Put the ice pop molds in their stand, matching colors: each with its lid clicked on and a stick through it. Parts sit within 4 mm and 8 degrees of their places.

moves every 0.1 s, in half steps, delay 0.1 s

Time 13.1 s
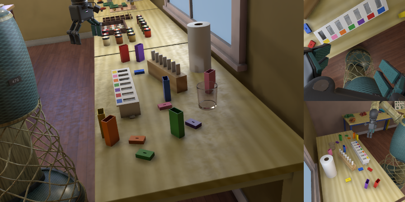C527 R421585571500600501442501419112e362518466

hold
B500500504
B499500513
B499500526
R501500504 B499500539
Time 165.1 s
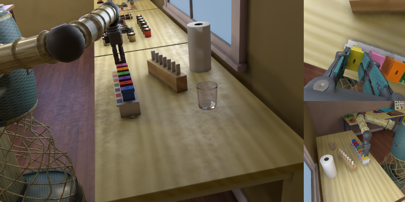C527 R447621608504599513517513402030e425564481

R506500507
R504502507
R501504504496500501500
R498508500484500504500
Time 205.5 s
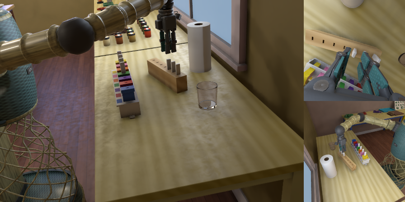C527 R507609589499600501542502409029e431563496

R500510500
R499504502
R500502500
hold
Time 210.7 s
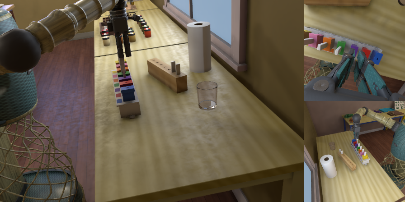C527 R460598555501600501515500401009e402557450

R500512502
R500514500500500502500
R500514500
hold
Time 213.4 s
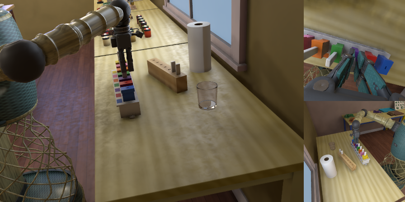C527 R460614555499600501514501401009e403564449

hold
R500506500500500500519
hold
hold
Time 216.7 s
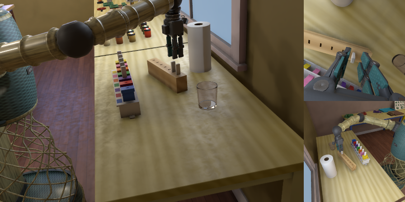C527 R513612580500600502542502409029e430564492

hold
hold
hold
R499510502
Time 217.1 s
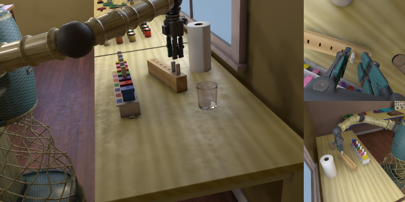C527 R513613580500600502542502409029e430565492

R499522502
R500536502e506524501
R500540502
R498534500
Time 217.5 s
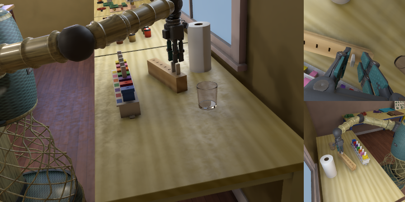C527 R513619580500600501542501409029e431567492

R498522500
R498510500
hold
R500500502
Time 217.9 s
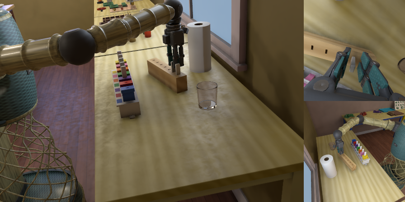C527 R512623580500600502542502409029e431570491

R500500502500500500479
hold
hold
hold
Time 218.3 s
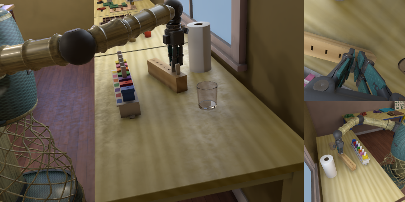C527 R513623580500600502542502409010e431570491

hold
R498498500500500500497
hold
hold
hold
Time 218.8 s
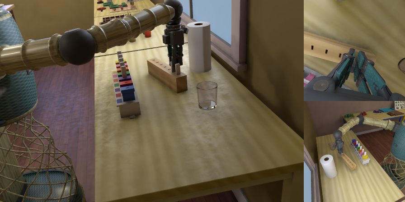C527 R512623580500600502542502409009e431570491

hold
hold
R500500502
R501500504
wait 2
R498482500
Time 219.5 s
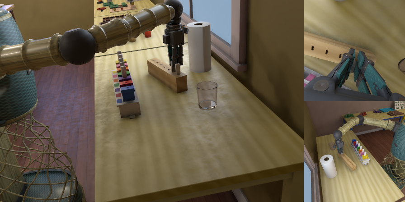C527 R513623580500600502542502409009e431570492

R500464500
R500442500
R498426500
R498416500
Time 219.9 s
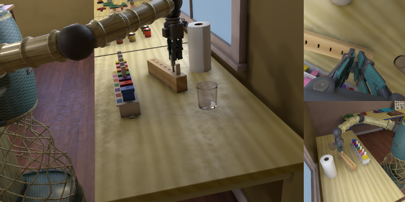C527 R513614580500600502542502409009e431567492

R493416496
R470430476498504500500
R442446456498510500500
R427458441500512500500
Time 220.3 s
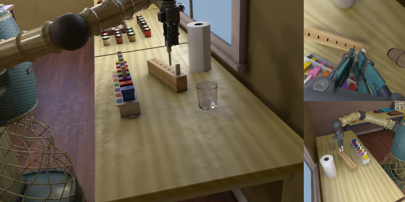C527 R508597577500600501540501408009e428558491

R422470438500512500500e455492414
R420478439500512500500e453498414
R418484439500514502500
R417488435500514502500
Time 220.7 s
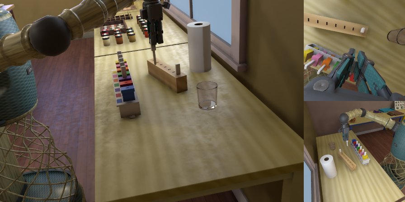C527 R491591564501600501531501405009e418555473

R416492433499514502500
R417498435499514502500
R420504439500512502500
R429514445500510502500
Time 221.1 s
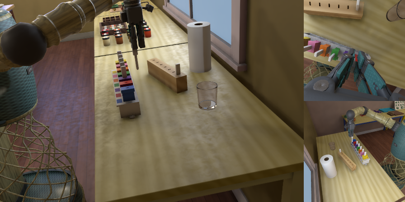C527 R473589549502600501521501402009e405554455

R442524456499510502500e457522449
R465526475
R488522493
R498512500
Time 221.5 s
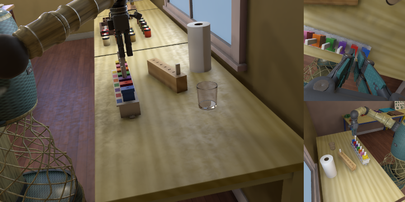C527 R462594541501600501516501401009e396558444

R500504502500500500500
hold
hold
R499510502500500502500
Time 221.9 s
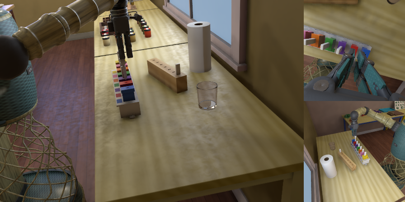C527 R462595541501600501516501401009e396559443

R499518502
R500518500
R500512500
R499510502
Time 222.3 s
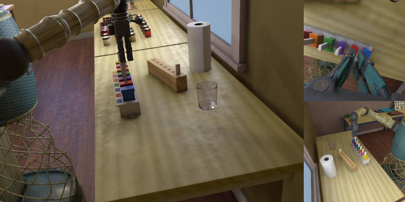C527 R462598541500600501516501401009e396560443

R499512502
hold
R500512502502500501500
hold
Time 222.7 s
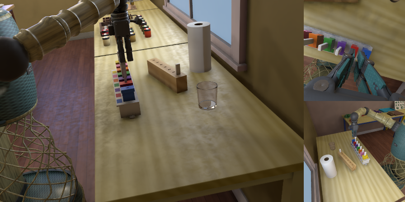C527 R462598541500600501516501401009e396560443

hold
R500502502
R500494502
R500492500
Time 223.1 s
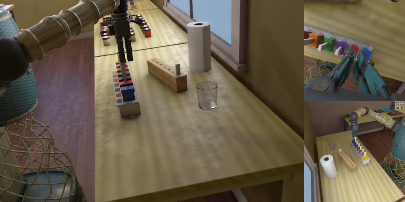C527 R462598541500600501516501401009e396560443

R498494500
hold
hold
hold
R500504502
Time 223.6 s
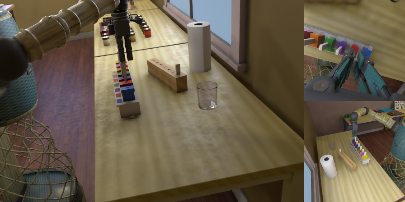C527 R462597541500600502516502401009e395560443

R500508502
R499510502
R498510500
hold
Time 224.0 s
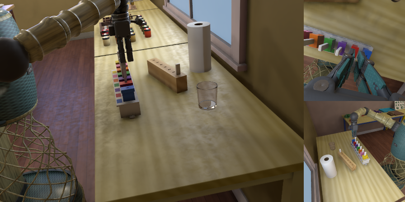C527 R462599542500600502516502401009e396560443

R500502500
hold
hold
R499522502
R499546502
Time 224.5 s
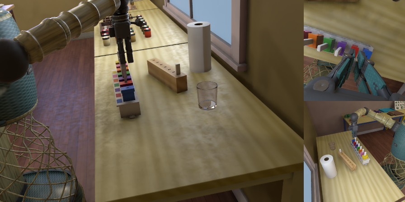C527 R462600541500600502516502401009e395561442

R500560500
R500558500e503530493
R500542500
R500524502
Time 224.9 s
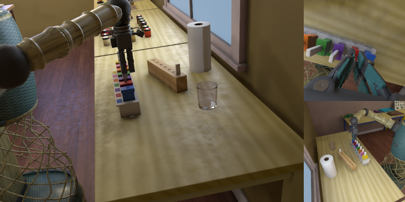C527 R462613541500600502516502401009e396567441

R499510502
hold
hold
R499504502502500500519
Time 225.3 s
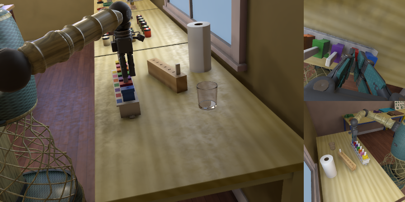C527 R463614541500600502516502401009e396567441

hold
R499504502500500500500
hold
hold
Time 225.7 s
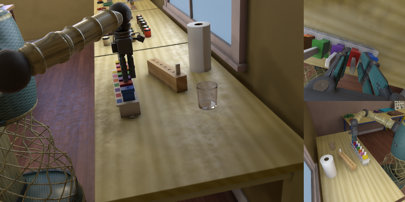C527 R462615542500600502516502401029e396567441

R500498500
hold
hold
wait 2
R500486502
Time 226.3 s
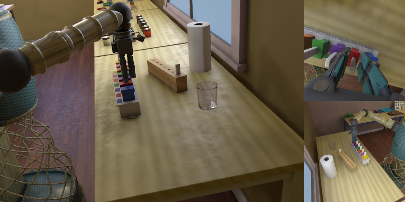C527 R462615542500600502516502401029e396567441

R503468503
R512446509500498500500
R528432516500496500500
R552438529500492500500
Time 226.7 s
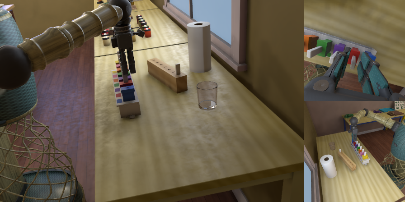C527 R465606543500600502517502401029e398562444

R571456539498490500500e551480560
R583476546498488500500e557490567
R585490548500488500500
R585502548500488498500
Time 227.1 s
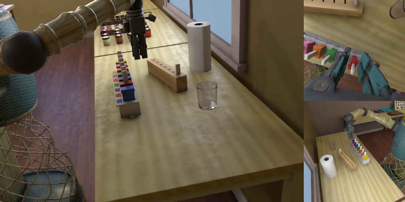C527 R478598550499600502524502403029e407559455

R585510548500488498500
R585518548500488498500
R585526546500488498500
R582532544500488498500
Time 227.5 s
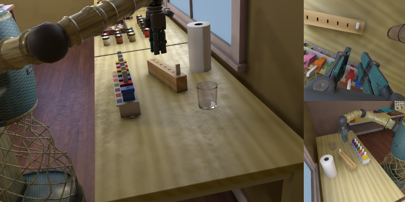C527 R499600561499600502534502406029e421559475

R578540543500488498500
R566544536499490496500
R547544526499492496500
R526534512
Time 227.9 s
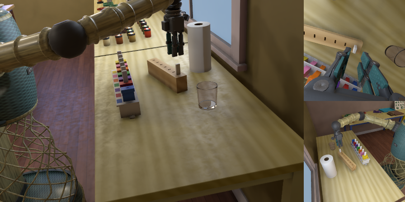C527 R514607569498600501541502409029e427562486

R509522504e505518503
R500512502
hold
hold
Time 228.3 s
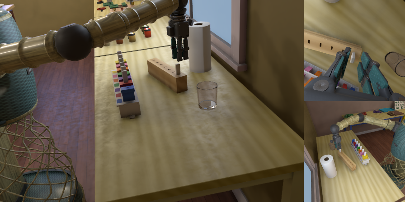C527 R517613571499600501542501409029e429566489

hold
R500510498
R498522499
R498534500
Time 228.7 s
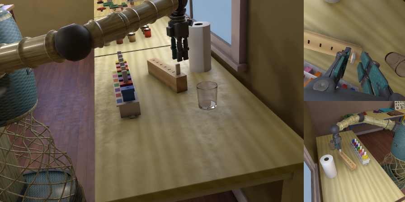C527 R517613571500600501542501409029e429566489

R500540500
R500534500
R500524500
R499512502
